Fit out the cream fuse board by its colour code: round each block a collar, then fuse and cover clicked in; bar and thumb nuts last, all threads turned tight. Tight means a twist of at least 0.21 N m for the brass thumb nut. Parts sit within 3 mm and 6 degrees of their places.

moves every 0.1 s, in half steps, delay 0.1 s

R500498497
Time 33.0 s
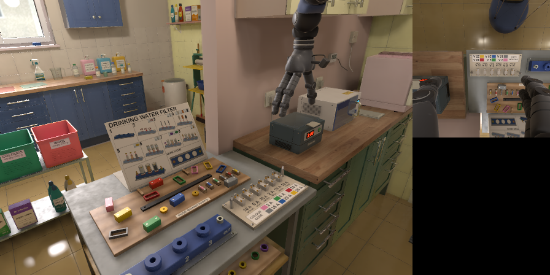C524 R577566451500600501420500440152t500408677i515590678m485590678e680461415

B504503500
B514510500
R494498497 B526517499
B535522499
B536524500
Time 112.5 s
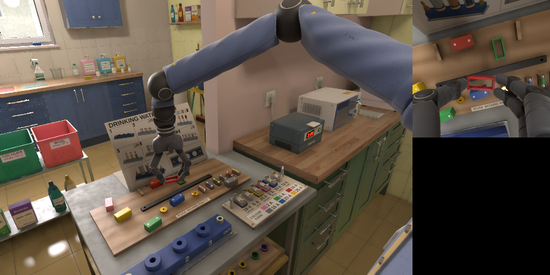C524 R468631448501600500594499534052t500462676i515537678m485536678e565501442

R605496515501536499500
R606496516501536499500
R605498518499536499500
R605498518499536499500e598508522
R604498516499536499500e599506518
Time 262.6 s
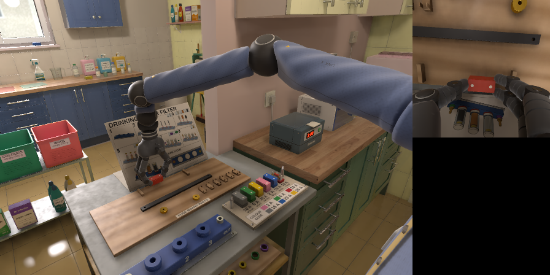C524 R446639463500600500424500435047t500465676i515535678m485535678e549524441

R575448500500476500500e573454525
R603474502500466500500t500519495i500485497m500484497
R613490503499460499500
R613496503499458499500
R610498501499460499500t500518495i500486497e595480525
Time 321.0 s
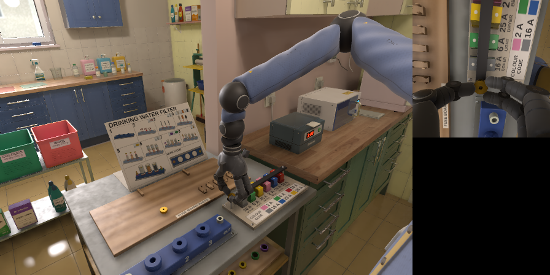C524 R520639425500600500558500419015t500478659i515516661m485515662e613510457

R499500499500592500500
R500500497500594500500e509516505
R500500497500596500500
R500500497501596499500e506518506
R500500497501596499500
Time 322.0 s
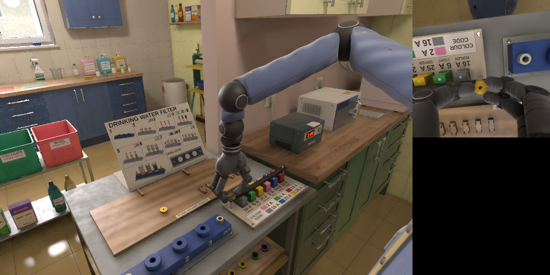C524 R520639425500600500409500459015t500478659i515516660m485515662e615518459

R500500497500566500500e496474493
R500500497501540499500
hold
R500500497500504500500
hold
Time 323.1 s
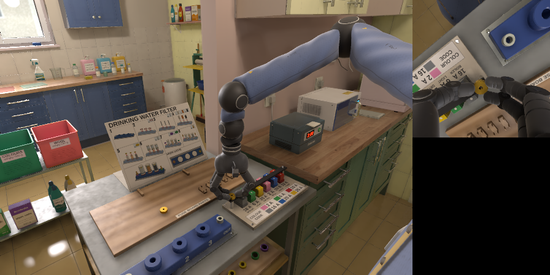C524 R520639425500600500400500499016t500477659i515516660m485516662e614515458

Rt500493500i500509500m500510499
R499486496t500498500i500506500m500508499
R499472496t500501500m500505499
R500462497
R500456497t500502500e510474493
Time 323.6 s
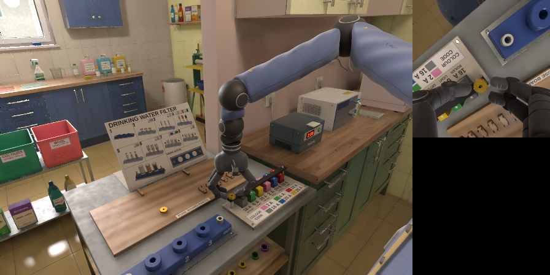C524 R520637425500600500400500500030t500472659i515524660m485525661e615514458

R500466497
R500484497
hold
hold
R487498496500488500500t500502500i500498500m500498500
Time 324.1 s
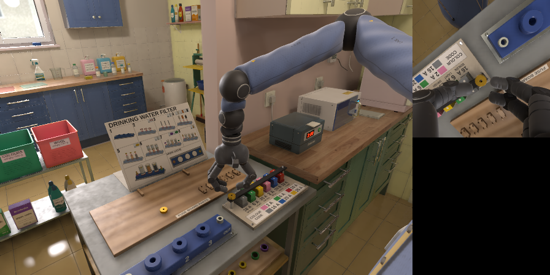C524 R520631425500600500400500499029t500474659i515525661m485525660e616509456

R472498495500474500500t500503499i500497499m500497499
R450498494501452499500t500502500i500498500m500498500
R433498494500432500500t500503498i500497498m500497498e436488491
R426498493500422500500t500501500i500499500m500500501e430486489
R426496493501418501500i500501500m500501500e430488486
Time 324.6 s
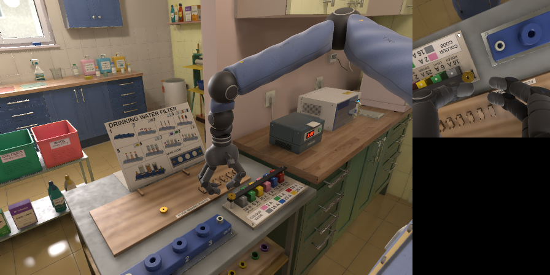C524 R510631425500600500406500466024t500476658i515522660m485522660e605508455

R425496494501418501500t500499501i500501501m500501501e432488484
R425496494500418500500e430488483
R423496493499418501500e430488480
R423498493500418503500e433486477
R425498494501418501500e430488474
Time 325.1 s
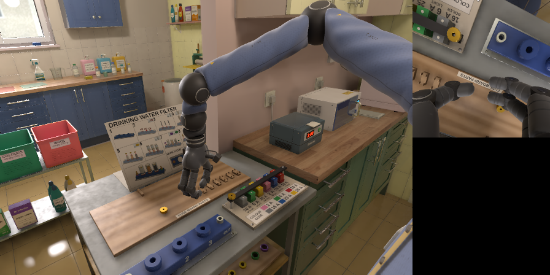C524 R490631424501600500456500410024t500476659i515523660m485523660e585503450

R425498494501416501500e430488472
R425498494500416500500e430488469
R426500493500418500500e430488466
R428508494500422503500e430494466
R433522494500428503500
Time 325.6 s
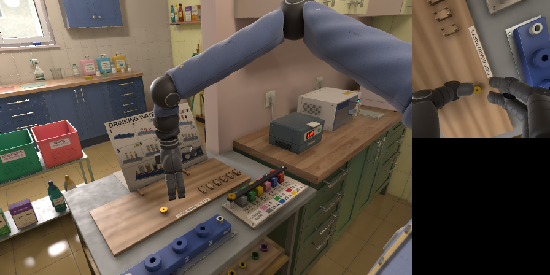C524 R469631423501600500532499405024t500476659i515523660m485523660e565499441

R457536495501454501500
R482542496501482501500
R494526497
R501506499
R501496499501500501500
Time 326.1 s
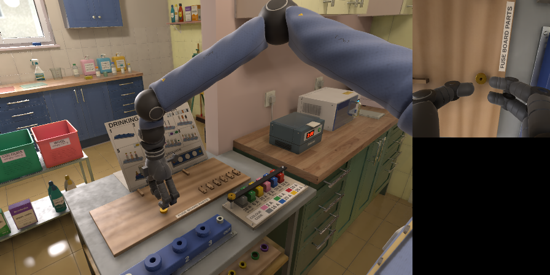C524 R459640422500600500564500423024t500476659i515523660m485523660e554502437

hold
R499500496
R500516497
R500532497
R499538499
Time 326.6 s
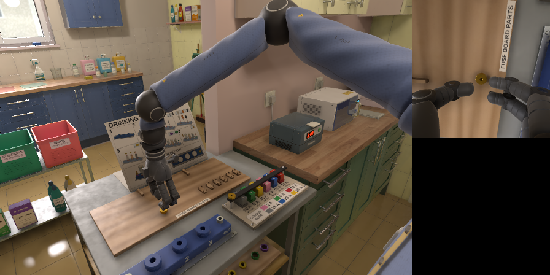C524 R459641422500600500564500423024t500476659i515523660m485523660e554503437

R500534497
R500526497
R500518497e492514500
R500510497
hold
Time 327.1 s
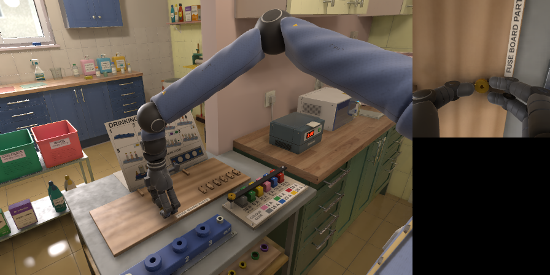C524 R459650422500600500564500423024t500476659i515523660m485523660e552508438

hold
hold
Rt500505500i500495500m500495500
hold
Rt500505500i500495500m500495500
Rt500498500i500499500m500495500
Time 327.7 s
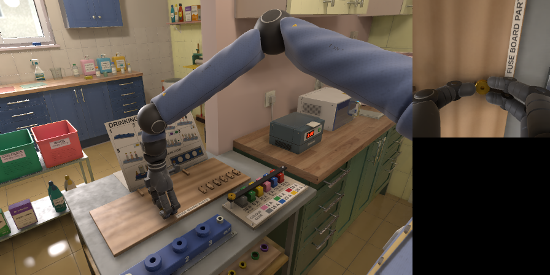C524 R459651422500600500564500423018t500479659i515520661m485519660e552509438

Rt500500499i500498499m500498499
Rt500504497i500495498m500496498
R500498497t500507496i500495497m500496497
Rt500506497m500497498
R500490497
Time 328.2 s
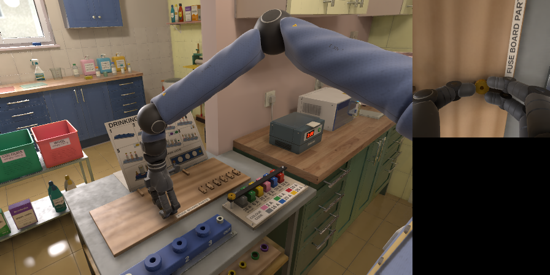C524 R459651422500600500564500423017t500479658i515519660m485517660e552508438

R500476497
R500456497t500506497i500493497m500495497
R501434499
R514420505500496500500
R538418515500486500500t500507497e548442499
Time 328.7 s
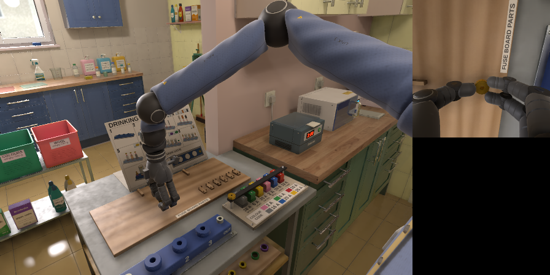C524 R460640422500600500564501423017t500479658i515519661m485517660e554503438

R564436526500472500500t500508497i500492497m500494497e564444506
R587466534499458499500t500509496i500492496e577460515
R597490541499452499500i500491496m500493497e583480524
R598498542499450499500i500490495m500494497e594506538
R601496542500448497500t500509495i500489494e597516541
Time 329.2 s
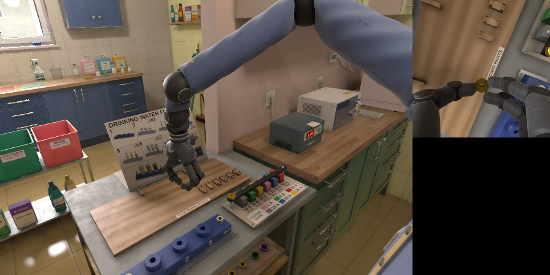C524 R480629431499600500586501448015t500480659i515520661m485514659e574490441

R601498539500448497500t500509496i500488494m500497499e601530542
R600498538501448499500e603528535
R598498539500450500500e608534532
R598494542499450499500e605524523
R600498541500448497500e604528519
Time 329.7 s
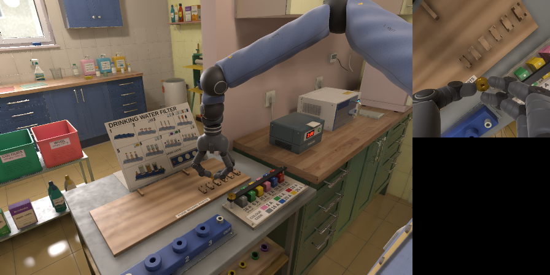C524 R508629443499600500600501494012t500481659i515521662m485510657e603496451

R598496539501448499500e605532515
R600498541501450499500
R600496541500450497500
R600496541500448497500
R598496539500448500500e607534495
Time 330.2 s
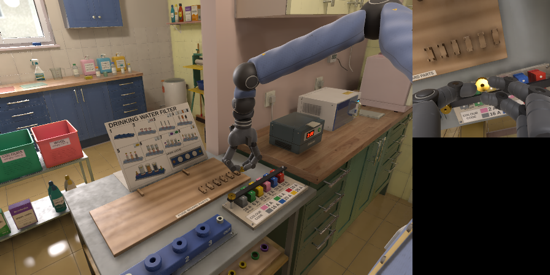C524 R535630455500600500591500541012t500481659i515521662m485509657e632501453

R598498539500448500500e609542494
R601498542500448497500e599530487
R598496542500450497500i500486493m500499500e592516480
R596496539501452499500e587514476
R593496536501452499500e583516474
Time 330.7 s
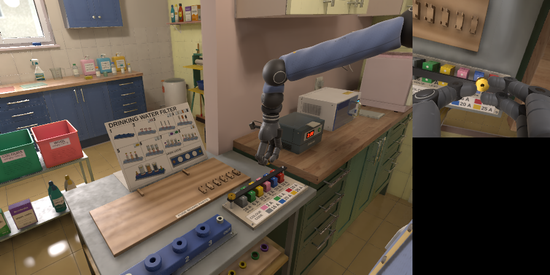C524 R562630467499600500562501579011t500481659i515521662m485509657e661508449

R578500531501462499500e567520479
R558506523501476499500e548518485
R533506512500488497500
R511500503
R499496499501498499500
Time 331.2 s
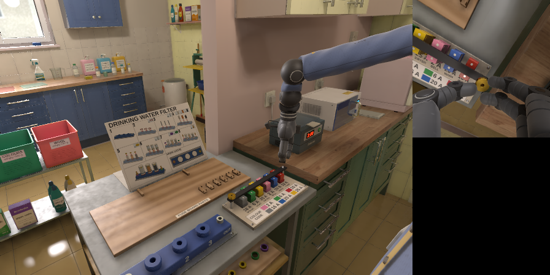C524 R579631473500600500540501592011t500481659i515521662m485509657e677512444

hold
R500496497
R504504496
R506516494
R506522494
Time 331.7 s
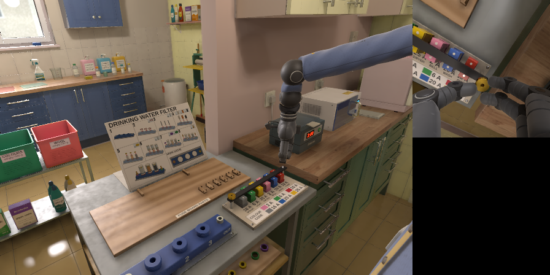C524 R579632473500600500539500592011t500481659i515521662m485509657e677512444

R503520494
R499516496
R499514496
R500510497
hold
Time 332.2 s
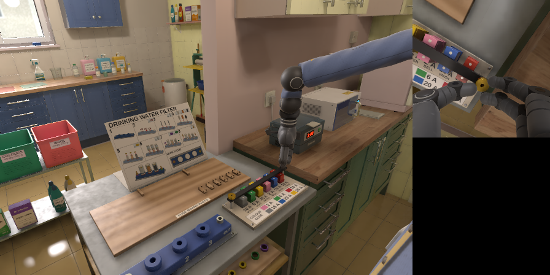C524 R579638473500600500539500592012t500480659i515520661m485509657e677514445

hold
R497500500500524500500t500510495i500486493m500499500
R494498503500550500500i500485492m500499499e496506504
R496498504500574500500
R499498504500590500500i500487493e500512503
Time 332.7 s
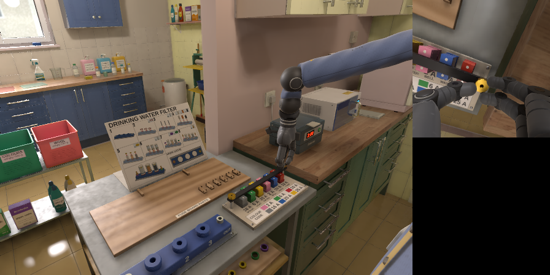C524 R579638473500600500560500580010t500480660i515518661m485508656e676515445

R500498503503598500500
R500498503503598500500e504512501
R501498501500598500500t500511494
R503498500500598500500
R503498500501596499500e504512501
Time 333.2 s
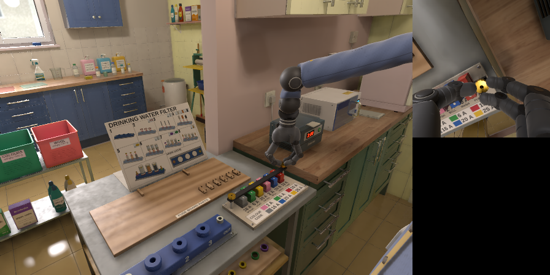C524 R579638473499600500600501503010t500480660i515517660m485508656e677518446

R501498499501596499500
R501498499501596499500e501510501
R503498497500596500500
R503498497500596500500e504512501
R501498496500596500500
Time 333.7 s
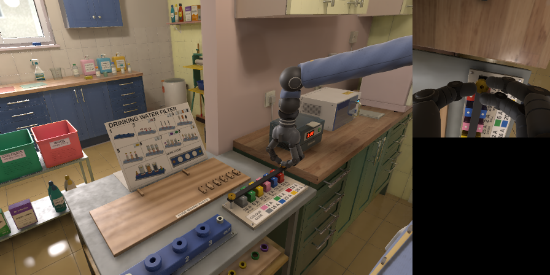C524 R579638474500600500566500425009t500481660i515517660m485508656e678521446

R501498496501596499500e504510501
R501498496500596500500
R500498494500596500500e501510501
R500498494500596500500
R499498496500596500500
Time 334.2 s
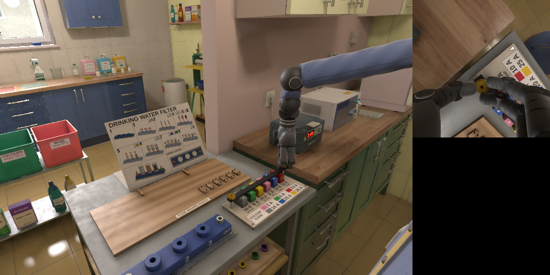C524 R579638474500600500483500401009t500481660i515517660m485508656e679523446

R499498496500596500500e499510501
R499498496500596500500
R496498496500596500500
R497500497500596500500e497508503
R497500497500596500500
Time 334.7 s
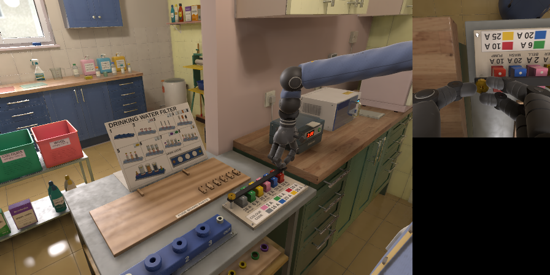C524 R579638474500600500413500451009t500481660i515517660m485508656e679525446

R496498499500596500500
R496498499500596500500e501510501
R496500499501596501500
R496500499503594500500i500490495
R497498500500594500500e499508501
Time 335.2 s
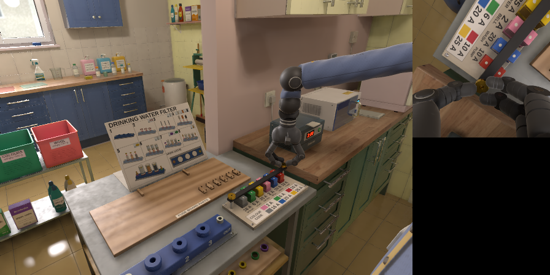C524 R579638473500600500407500537010t500480659i515517660m485508656e679527447

R496498501500596500500
R496500501501596501500
R497500500501596501500e507508498
R499500501501592501500
R499498501500560500500
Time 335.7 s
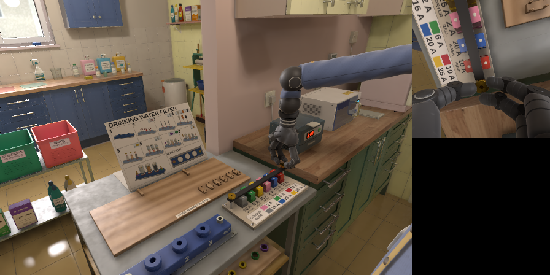C524 R579638473500600500469500595010t500480659i515517660m485508656e680528447

R499498501500524500500
hold
hold
R497500500t500506496i500495497
R497500500503498500500t500501500i500499500
R499498499503488500500t500498500i500501500m500501500
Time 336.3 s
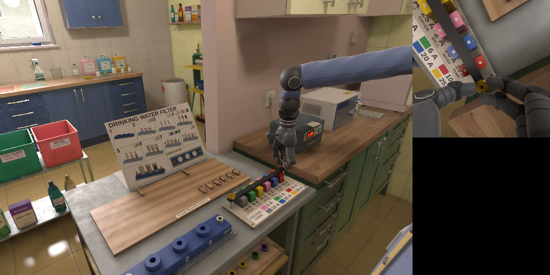C524 R579638473500600500487500599010t500480659i515517660m485508656e680529447

R500498497500472500500t500497500i500503500m500503500
R500500497500444500500t500496500i500505500m500505500e501498499
R500498497500418500500t500494500i500506500m500510501
R500496497500404500500i500503500m500512503
R500496497500402500500t500499499m500510503e497496500
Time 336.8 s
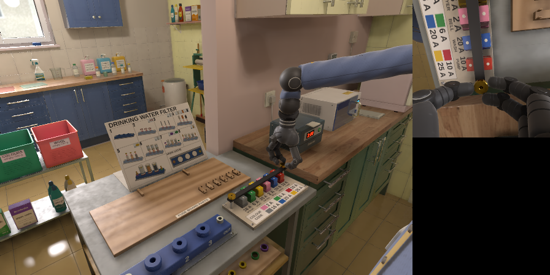C524 R579638474500600500442500581021t500475659i515522660m485514656e680528447

R500498497500402500500t500502499m500507503
R500498497500404500500m500503502e501494499
R501498499500404500500
R500496500500402500500
R499496499500402500500e497494500
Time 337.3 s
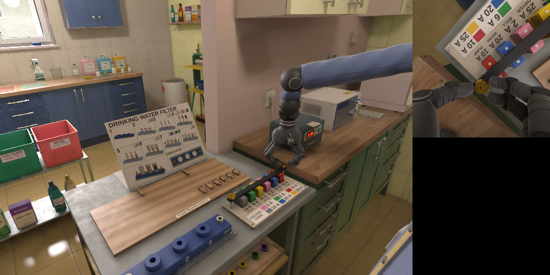C524 R579638474500600500400500504024t500476658i515522660m485522660e680527447

R500496497500402500500
R499496499500404500500e494492500
R500500497500404500500
R499498499500402500500
R500498497500402500500e497494500
